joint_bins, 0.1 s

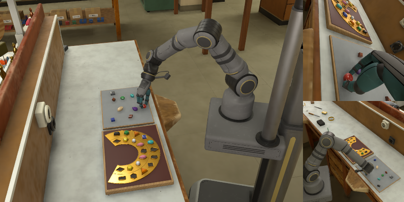R joints -29 31 -45 111 70 63 -122, 466 37 13, 0 0 -100, 39 92 0, 9, tips 13 23 104, 13 53 106, 5 37 56. Torso joints 532. Base. Camera 155 1106 808, 20 -79 -57, -97 -23 -3

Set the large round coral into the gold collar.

127 126 127 128 126 129 131 0 128 128 128 128 128 128 128 128 128 128 128 128 128
